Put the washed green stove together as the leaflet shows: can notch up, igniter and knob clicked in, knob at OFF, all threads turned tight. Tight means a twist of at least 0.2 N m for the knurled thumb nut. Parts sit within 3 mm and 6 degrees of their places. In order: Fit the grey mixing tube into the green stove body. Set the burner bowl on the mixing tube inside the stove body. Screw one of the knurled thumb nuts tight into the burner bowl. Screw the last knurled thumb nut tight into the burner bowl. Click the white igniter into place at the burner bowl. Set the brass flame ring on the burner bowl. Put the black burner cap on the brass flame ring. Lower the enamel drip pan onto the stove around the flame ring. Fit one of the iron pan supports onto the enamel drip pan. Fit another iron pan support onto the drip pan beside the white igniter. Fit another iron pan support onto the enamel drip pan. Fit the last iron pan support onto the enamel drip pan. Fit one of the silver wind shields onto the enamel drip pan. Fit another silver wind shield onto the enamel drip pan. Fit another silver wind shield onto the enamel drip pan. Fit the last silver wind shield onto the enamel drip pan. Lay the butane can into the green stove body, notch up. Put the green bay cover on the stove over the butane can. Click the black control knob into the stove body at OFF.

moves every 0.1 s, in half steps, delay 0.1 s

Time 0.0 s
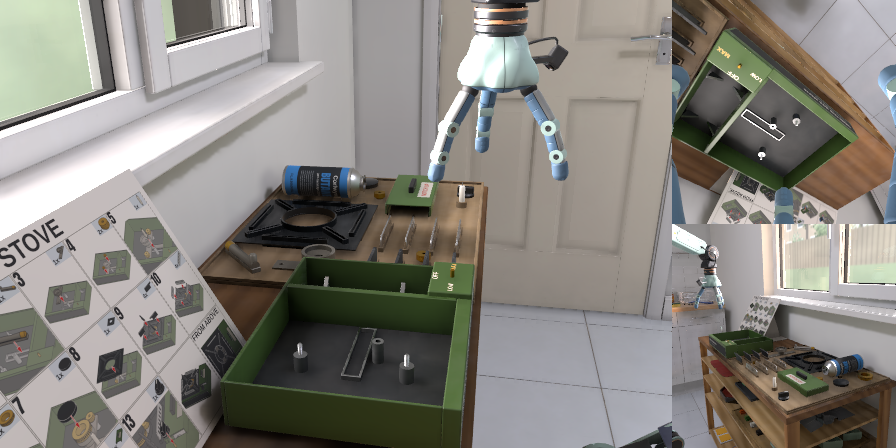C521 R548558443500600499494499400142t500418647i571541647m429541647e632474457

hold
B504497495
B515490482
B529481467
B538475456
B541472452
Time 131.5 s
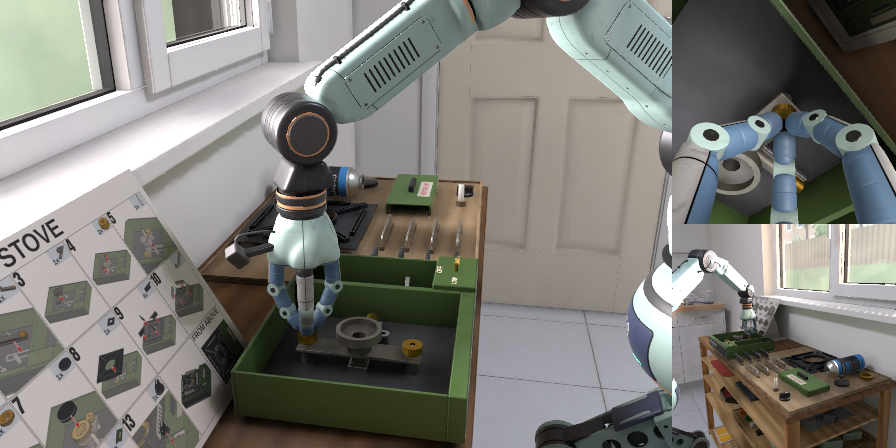C521 R490607433499600499482501598005t500490646i509505646m491506646e565505459

R500500500500382500500
R500500500500384500500
R500502500500384500500
R500502500500384500500
R500500500501382502500
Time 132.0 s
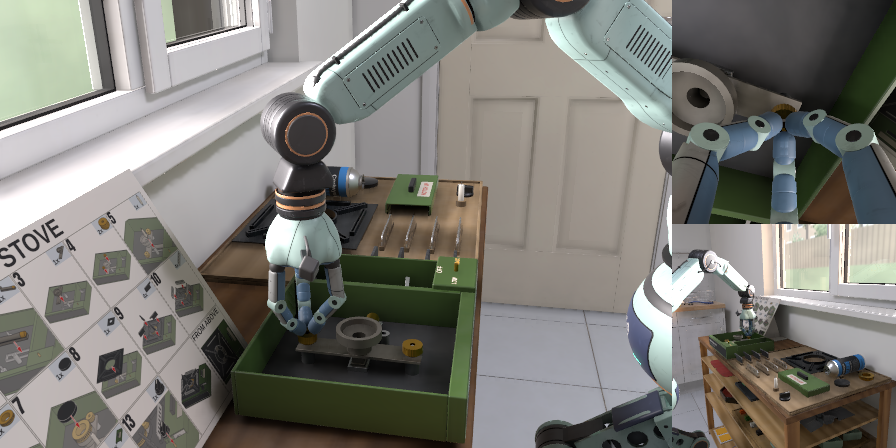C521 R490608433499600499402500517005t500490646i509505646m491506646e564506459

R500500500501384502500
R500500500500384500500
R500500500502382499500
R500500500502382499500
R500500500500382500500
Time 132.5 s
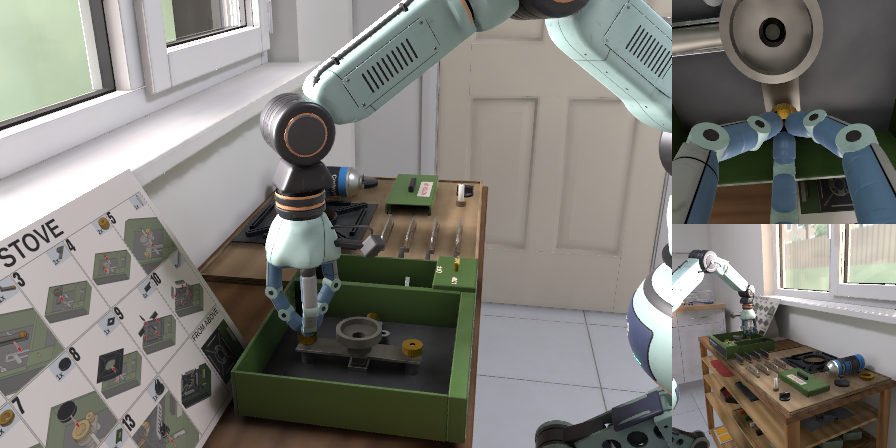C521 R490608433500600499441499420005t500490646i509505646m491506646e564506459

R500500500500384500500
R500500500501384502500
R500500500500384500500
R500500500500382500500
R500500500500384500500
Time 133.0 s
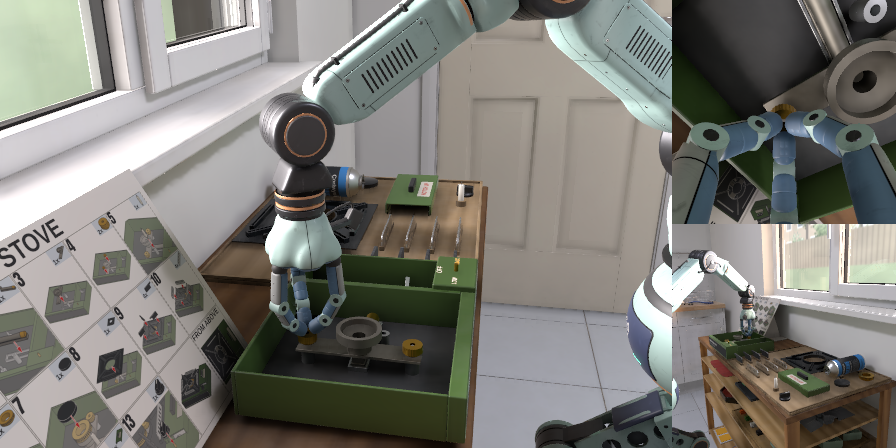C521 R490608433500600499535499406005t500490646i509505646m491506646e564506459

R500500500501384502500
R500500500501384502500
R500500500500382500500
R500502500500392500500
R500506500500432500500
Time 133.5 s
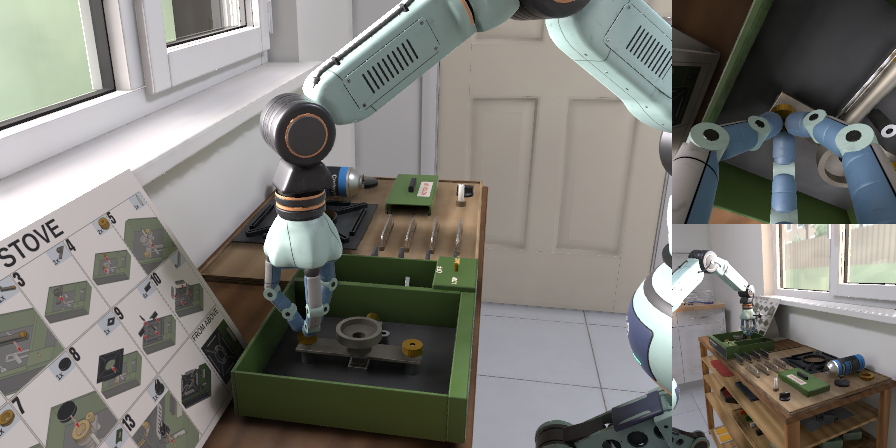C521 R490608433500600499599500489005t500490646i509505646m491506646e564506459

R500510500500484500500
R500510500500546500500
R500510500500594500500
R500510500499614498500m500499501
R500510500499618498500t500499501
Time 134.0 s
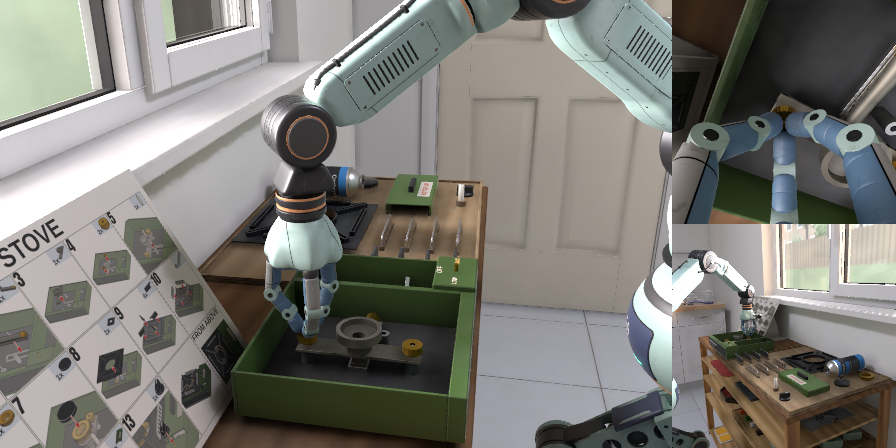C521 R490608433499600499593501464004t500490646i509505646m491506646e564506459

R500510500499620498500i500501501
R500510500499620498500i500501501
R500510500499620498500
R500510500501620497500m498499501
R500510500501620497500
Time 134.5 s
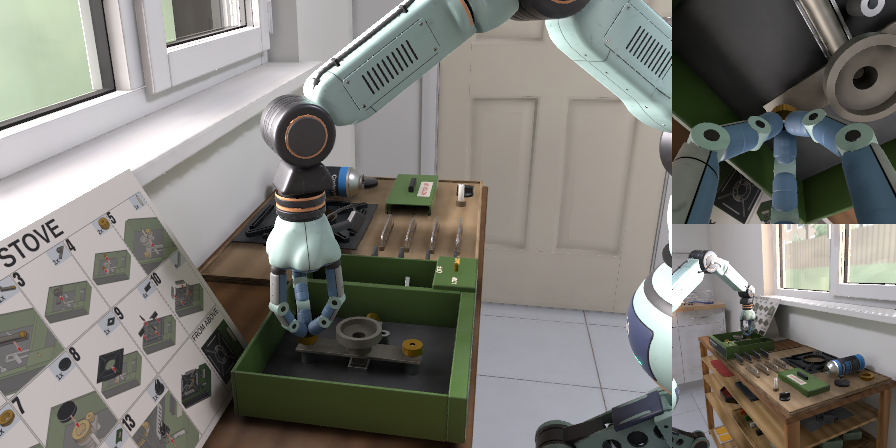C521 R490608433499600499509499400004t500490646i509504646m492506647e564506459

R502510499500620500500i500502501
R502510499500620500500
R500510500499620498500t500499501m497499501
R500510500499618498500
R500512500500618500500
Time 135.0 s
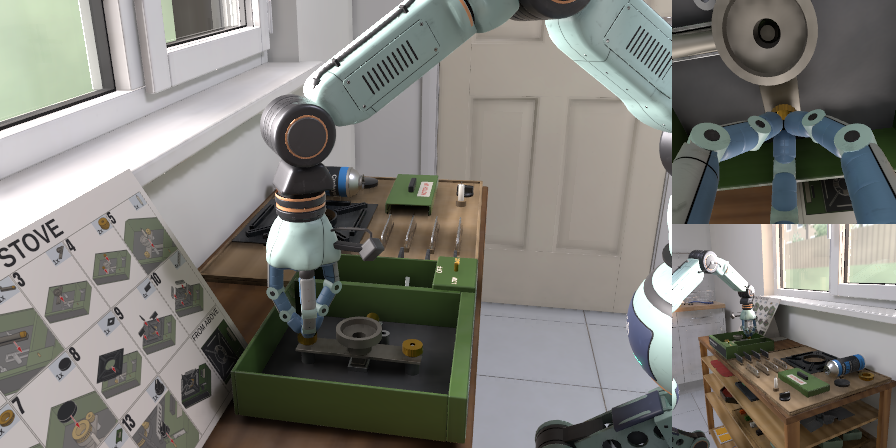C521 R490608433499600499415499447003t500490647i509504647m492505647e564506459

R500512500500620500500i501503501
R500512500497620499500
R500512500497618499500t500498501
R500512500500620500500
R500512500500620500500m497499501
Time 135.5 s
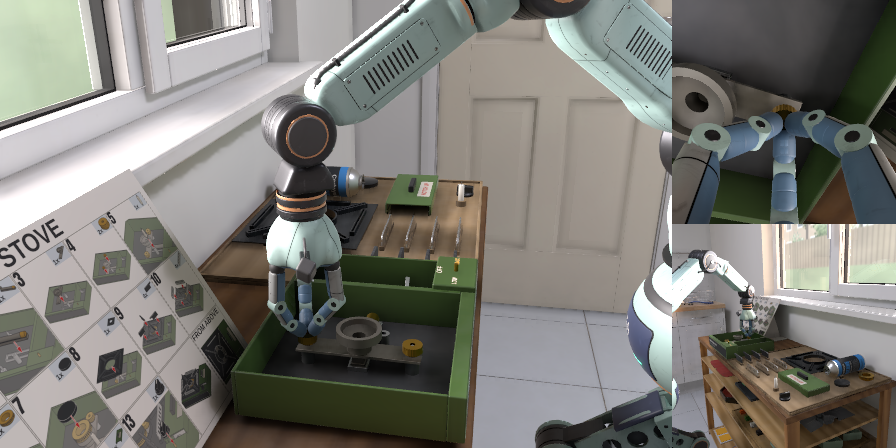C521 R490608433499600499415500553003t500490647i509505647m492505647e564506459

R500512500500618500500
R500512500499620498500m496499501
R500512500499620498500
R500512500500620500500
R500512500502618499500i502503501
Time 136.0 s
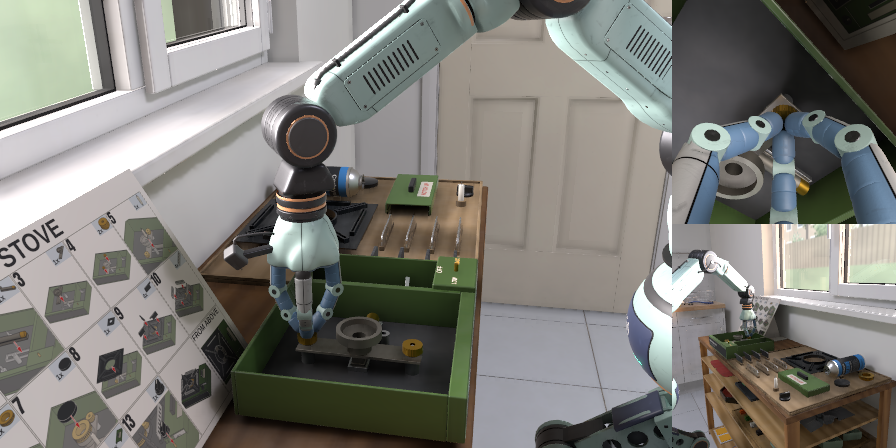C521 R490608433499600499509501600004t500490647i508505647m491505646e564506459

R500512500499620498500
R500510500499610498500t500497501m497500501
R500502500502570499500
R500496500502526499500i503503501
R500494500500506500500
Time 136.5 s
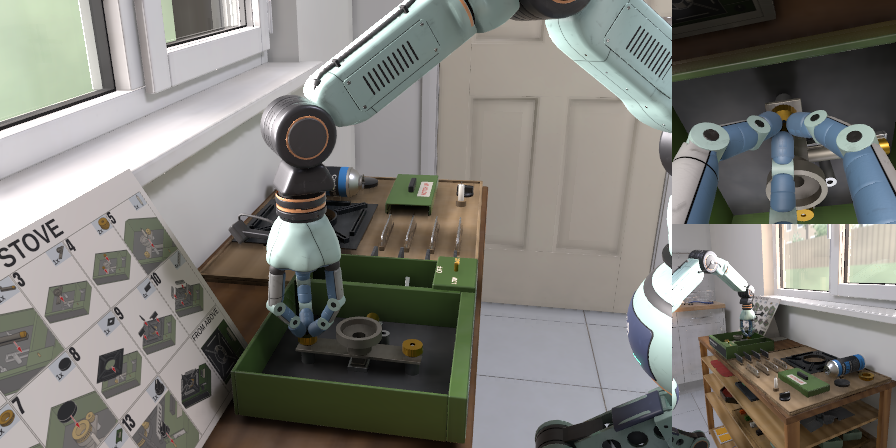C521 R490608433499600500581501558008t500488647i510507647m489504647e564506459

Rt500501500i500499500m501501500
Rt500502499i499498499m502501499
hold
R500500500500492500500
R500502500500452500500i499499500m501500500
R500502500500408500500
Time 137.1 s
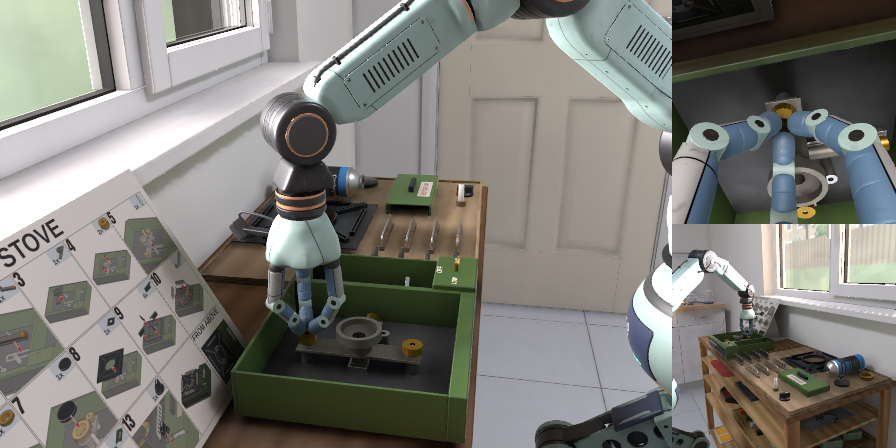C521 R490607433499600499580501560006t500489647i510506646m490505646e564505459

R500502500500388500500
R500500500500382500500
R500500500500384500500
R500500500501384502500
R500500500501382502500
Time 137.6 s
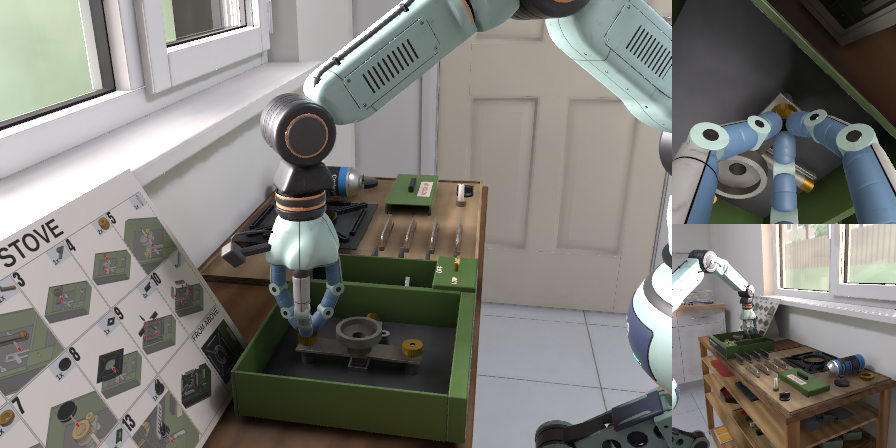C521 R490608433499600499493501600005t500489647i509505647m491505646e564506459

R500500500500382500500
R500502500500384500500
R500502500500384500500
R500500500500382500500
R500500500500382500500
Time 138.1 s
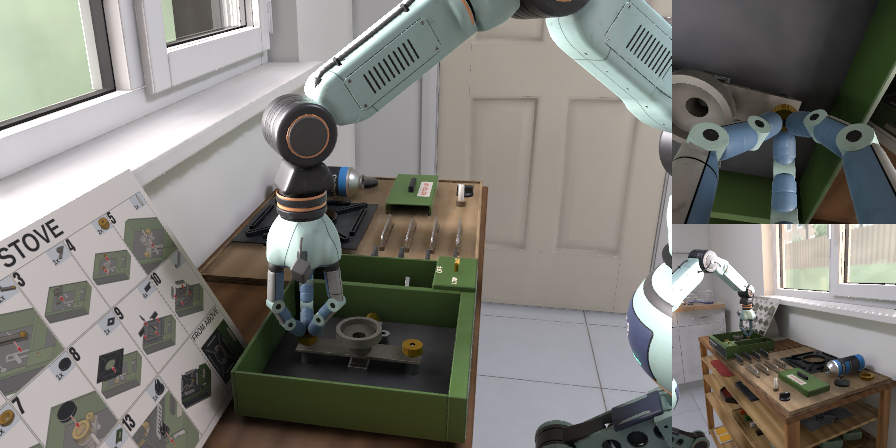C521 R490608433499600499408499539005t500489647i509505647m491505646e564505459

R500500500500382500500
R500500500500384500500
R500500500501384502500
R500500500501382502500
R500500500502384499500
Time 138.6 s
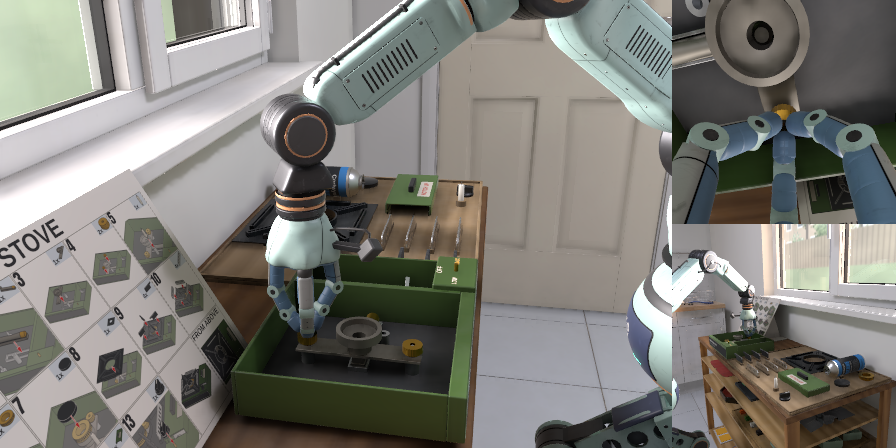C521 R490608433499600498424498435005t500489647i509505647m491505646e564506459

R500500500502382499500
R500500500500382500500
R500500500500382500500
R500500500501384502500
R500500500501382502500
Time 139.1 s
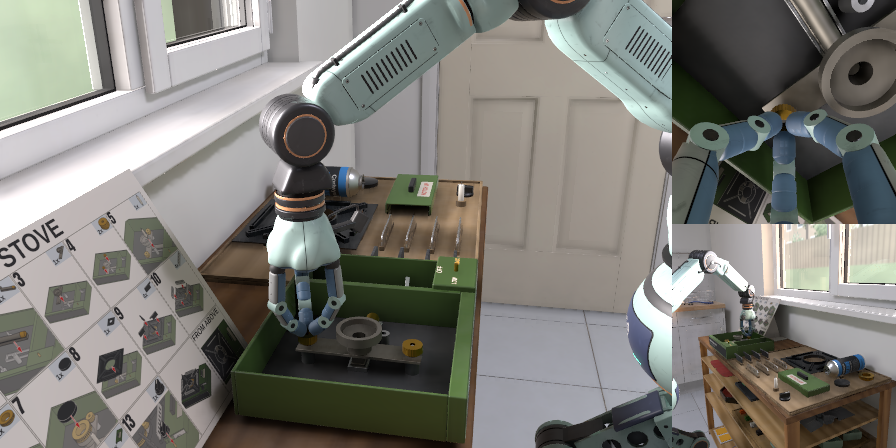C521 R490608433500600499524499403005t500489647i509505647m491505646e564506459

R500500500500384500500
R500500500500384500500
R500500500500382500500
R500502500500392500500
R500508500500432500500
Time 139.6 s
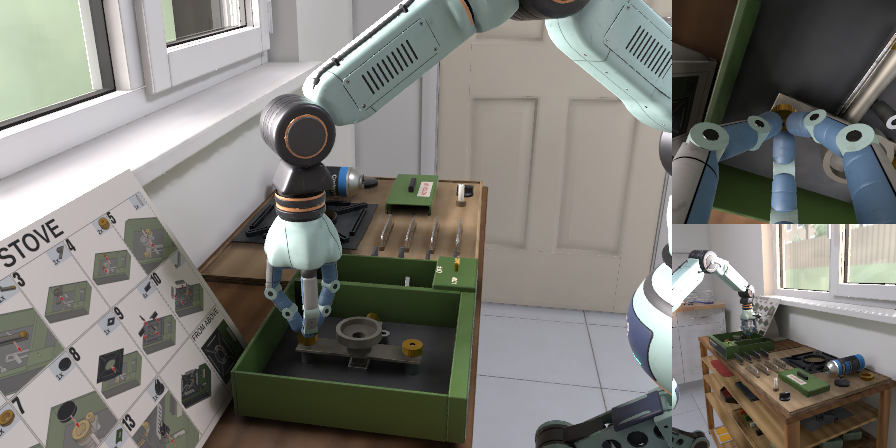C521 R490608433500600499599500489005t500489647i509505647m491505646e564506459

R500510500500484500500
R500510500500546500500
R500510500500594500500
R500510500500614500500
R500510500499618498500
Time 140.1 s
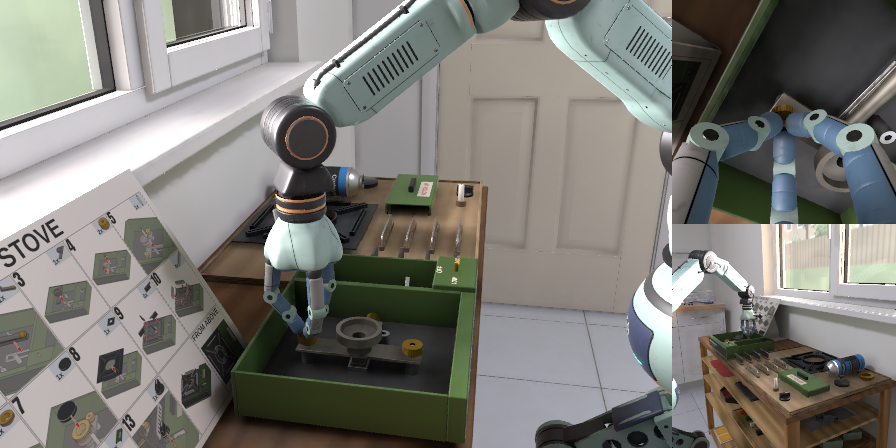C521 R490608433499600499596501474004t500490646i509505646m491505646e564506459

R500510500499618498500m499500501
R500510500499620498500
R500510500500622500500
R501510502500620500500t500500501
R500510500499620498500m498499501
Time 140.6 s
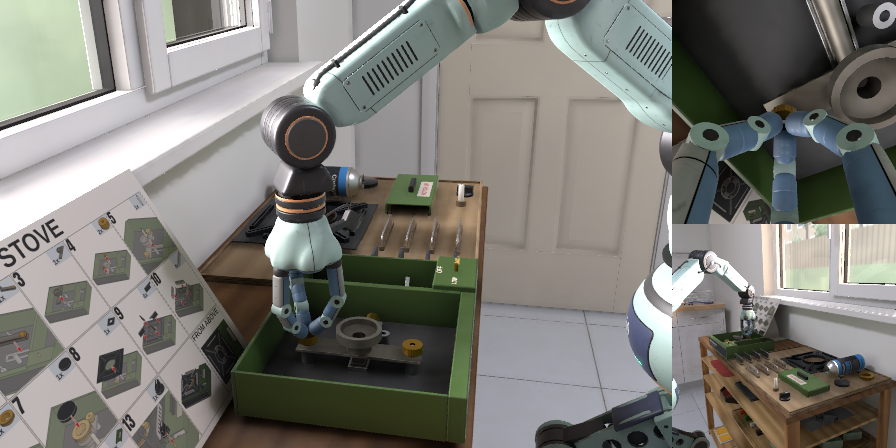C521 R490608433499600499520499402004t500490646i509505646m492506646e564506459

R500510500499620498500t500499501i500500501
R500510500499620498500
R500512500499620498500
R500512500499620498500i500501501m498499501
R500512500499620498500
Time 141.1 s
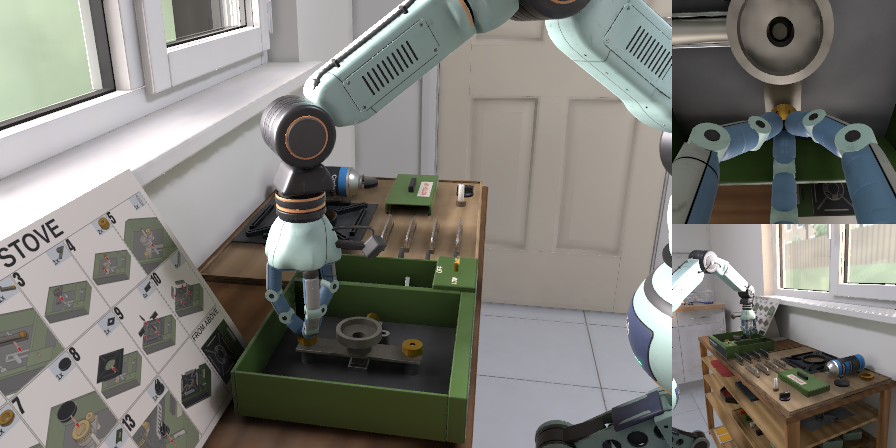C521 R490608433499600499415499448004t500490647i509505647m492505647e564506459

R500512500500618500500m497500501
R502512499500620500500t500499501
R502512499500620500500
R500512500499618498500
R500512500499620498500t500498501
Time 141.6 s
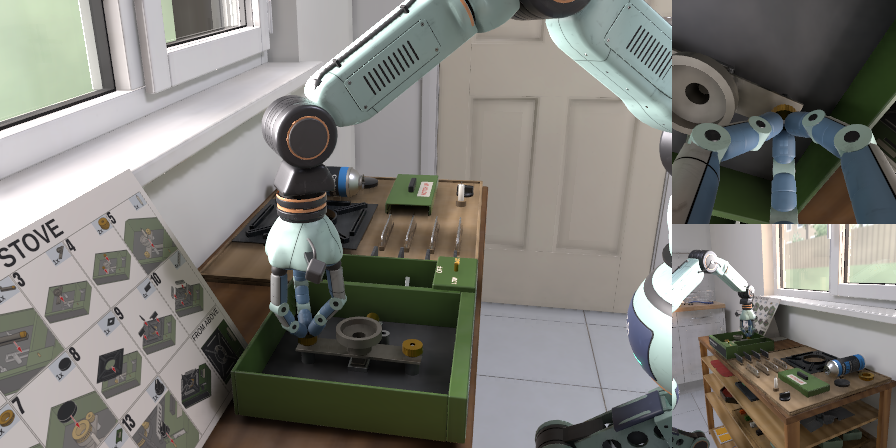C521 R490608433499600499409499542003t500490647i508505647m491505647e564506459

R500512500500620500500i501502500
R500512500500620500500
R500512500500620500500i502502500
R500512500500620500500
R500512500499620498500i501500501
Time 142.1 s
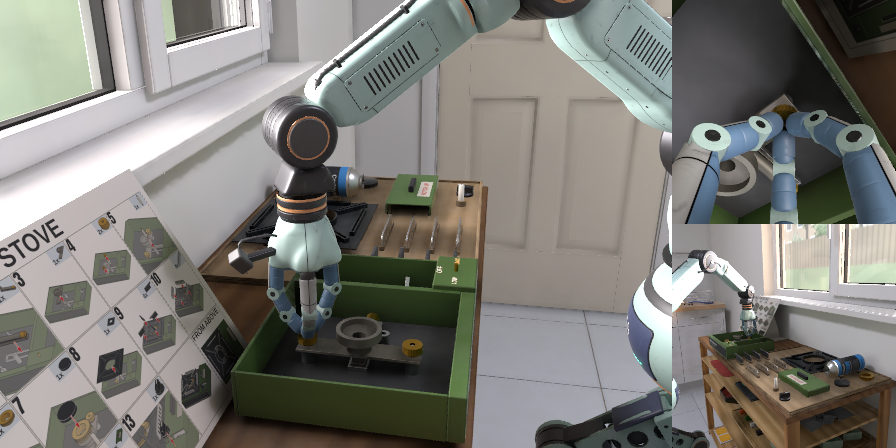C521 R490608433499600499509501600004t500490647i509506646m491505646e564506459

R500512500499620498500t500497501i500499500
R500510500502612499500
R500502500502570499500m497501501
R500496500500528500500
R500494500
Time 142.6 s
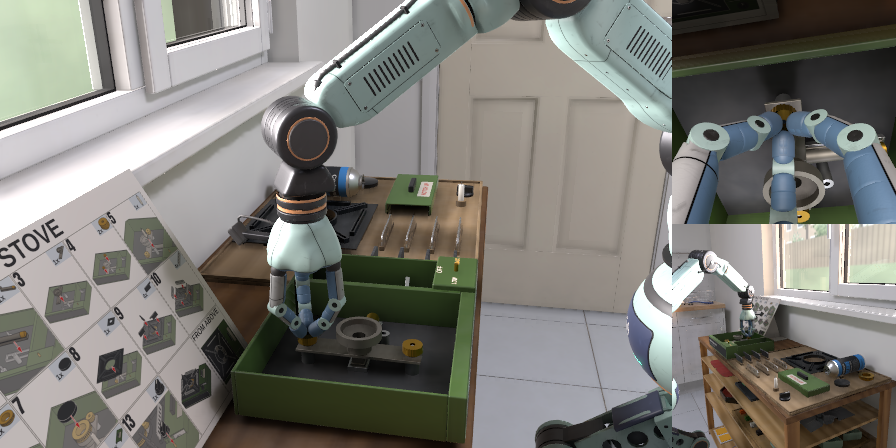C521 R490608433499600500580501560005t500489647i509506646m491505647e564506459

R500496500t500501500m501500500
Rt500502499
Rm502500499
R500500500500492500500
R500502500500452500500
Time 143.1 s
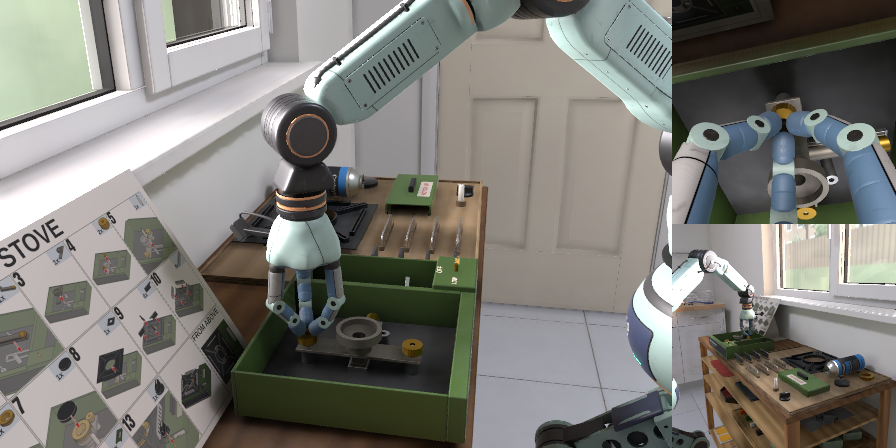C521 R490608433499600500581501558005t500489647i509505646m490505647e564505459

R500502500500408500500
R500502500500388500500
R500500500500382500500
R500500500500382500500
R500500500500384500500
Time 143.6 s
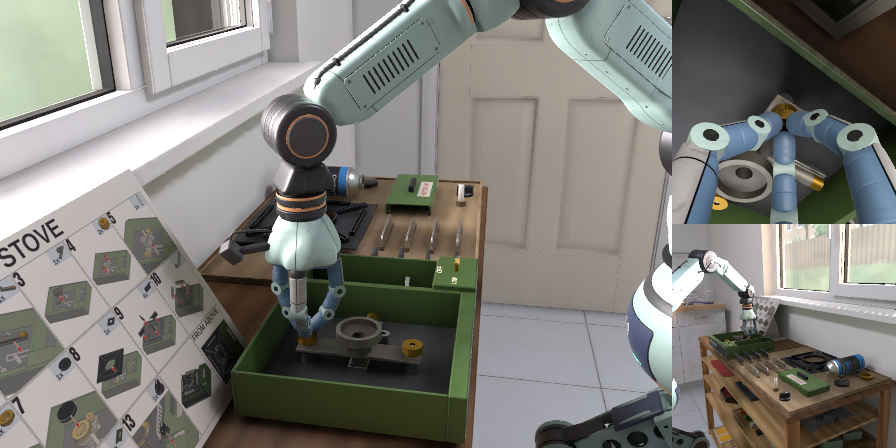C521 R490608433499600499504501600005t500489647i509505646m491505646e564506459

R500500500501384502500
R500500500501384502500
R500500500500384500500
R500502500500382500500
R498502501500382500500
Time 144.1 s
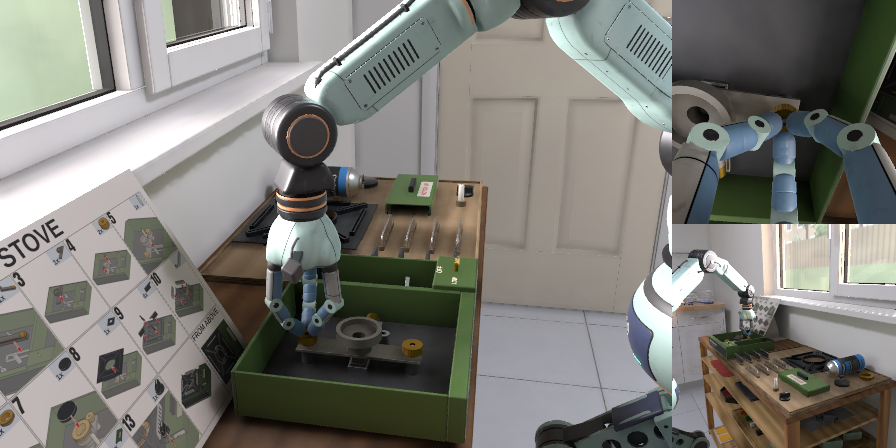C521 R490608433499600499413500549005t500489647i509505646m491505646e564505459

R500500500500384500500
R500500500500384500500
R500500500501384502500
R500500500501384502500
R500500500502384499500
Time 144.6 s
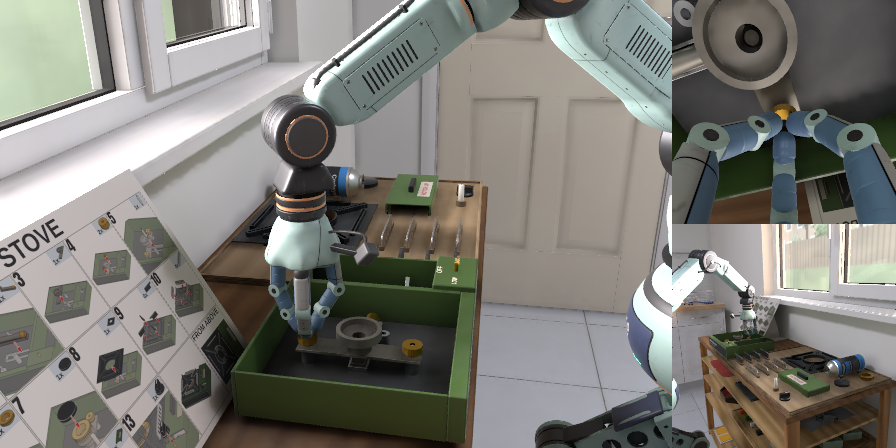C521 R490608433499600499417498444005t500489647i509505646m491505646e564506459

R500500500502382499500
R500500500500382500500
R500500500500382500500
R500500500501384502500
R500500500501382502500
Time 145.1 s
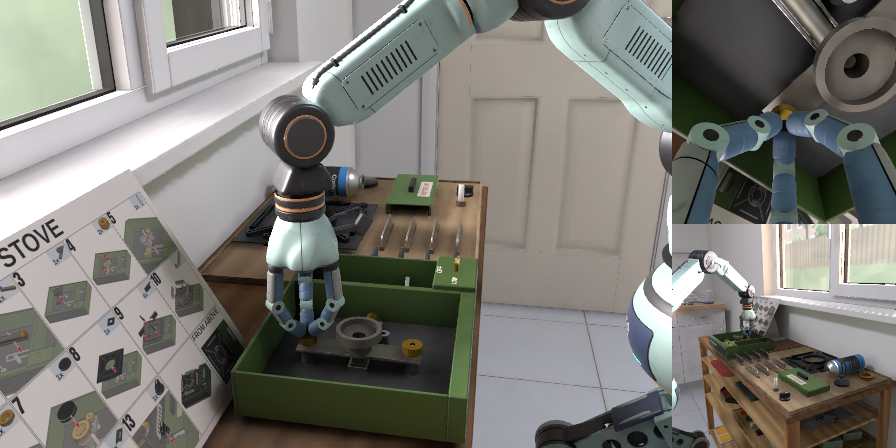C521 R490608433500600499515499401005t500489647i509505646m491505646e564506459

R500500500500384500500
R500500500500384500500
R500500500500384500500
R500500500501384502500
R500502500501390502500
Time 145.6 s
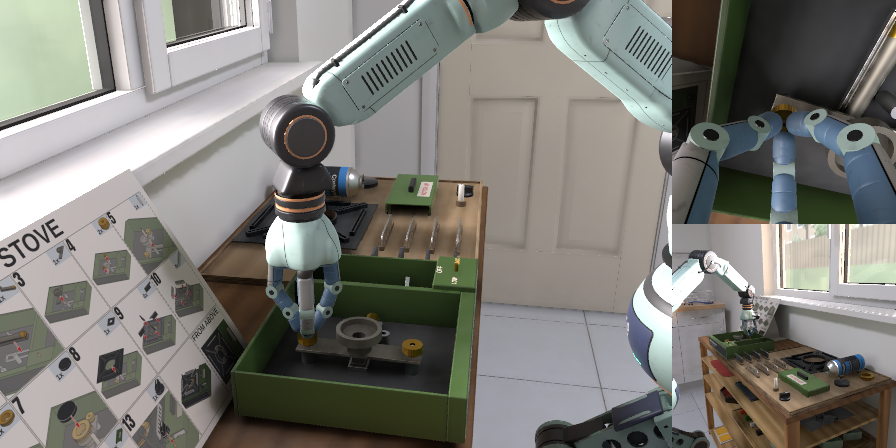C521 R490608433500600499595500468005t500489647i509505646m491505646e564506459

R500508500500430500500
R500512500500484500500
R500512500500546500500
R500512500499594498500
R500512500499614498500
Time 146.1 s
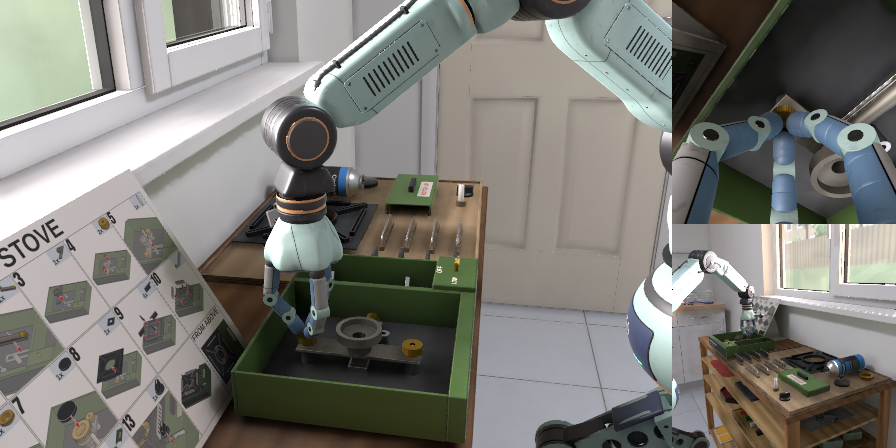C521 R490609433499600499597501474005t500490646i509506646m491506646e564506459

R500512500499618498500i499499500m501499500
R500512500499620498500t500505497i493496496m506496496
R500512500499620498500t500510495i487493492m512492492
R502510499499620498500t500511494i486492491m513492491
R504508498499620498500t500512493i484491489m516491489
